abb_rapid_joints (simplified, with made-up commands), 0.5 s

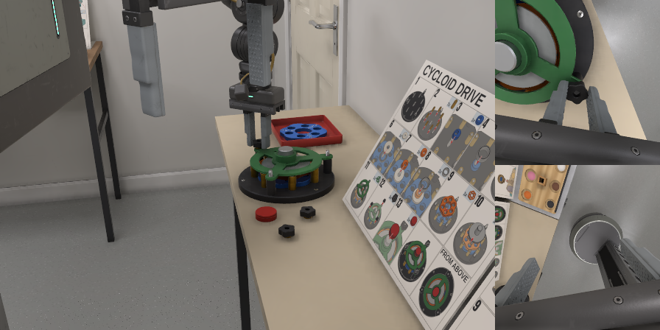R joints 145 28 -122 130 -57 35 -131, 394 -203 378, 0 0 -100, -65 -76 0, 110. L joints 96 75 -123 116 -65 -10 -168, 357 486 68, 0 0 -100, -89 46 0, 26. Torso joints 795. Base. Camera 491 -701 511, -12 91 -38, 99 11 -5
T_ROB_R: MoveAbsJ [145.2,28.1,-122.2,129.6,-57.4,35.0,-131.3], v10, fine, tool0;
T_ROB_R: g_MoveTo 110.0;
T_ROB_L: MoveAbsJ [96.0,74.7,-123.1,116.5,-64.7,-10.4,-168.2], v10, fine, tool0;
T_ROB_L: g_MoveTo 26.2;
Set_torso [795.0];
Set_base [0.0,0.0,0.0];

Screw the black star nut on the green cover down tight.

T_ROB_R: MoveAbsJ [145.2,28.0,-122.2,129.6,-57.4,35.0,-131.2], v10, fine, tool0;
T_ROB_L: MoveAbsJ [95.7,74.9,-122.9,116.6,-64.4,-10.5,-166.6], v10, fine, tool0;
T_ROB_L: g_MoveTo 41.2;
